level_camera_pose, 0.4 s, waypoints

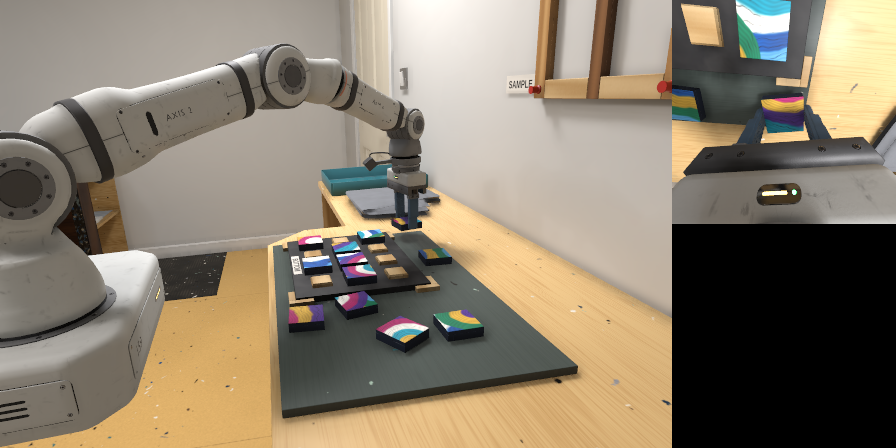R 151 302 1021, 0 100 0, -32 0 95, 53. Base. Camera 1156, -2 28 96, 100 6 0
R538576505500600500468500595053 B500500500

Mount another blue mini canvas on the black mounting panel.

R520567494501600500524500597045 B500500501
